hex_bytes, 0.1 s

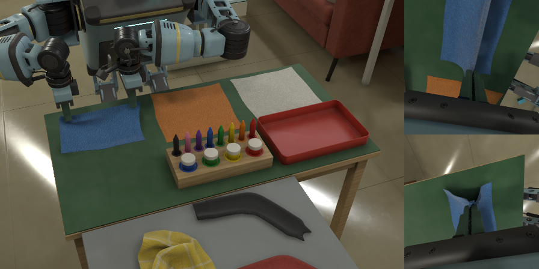R -384 886 1070, 0 100 -1, -34 1 94, 3. L -201 885 1138, -1 100 0, -34 0 94, 2. Base. Camera 1731, 1 67 75, 100 -1 0

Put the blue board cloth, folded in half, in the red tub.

803805761800800800FB4803800756800800800FFF800800800
